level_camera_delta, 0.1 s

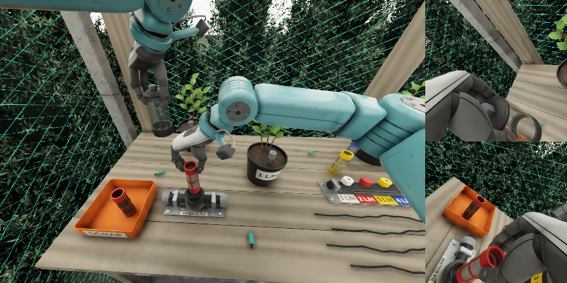R -61 295 263, 0 100 0, -96 0 28, 28, tips 15 24 125, 21 68 126, 4 67 125. L -147 140 354, 0 100 0, 84 0 -55, 47, tips 15 -15 124, 21 -78 125, 4 -76 125. Base. Camera 481, 0 61 79, 100 0 0

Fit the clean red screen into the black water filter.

R501500500500500500485t502514497i499490498m500495498 L500500500500500500485t502475495i499516497m500507498 B500500500
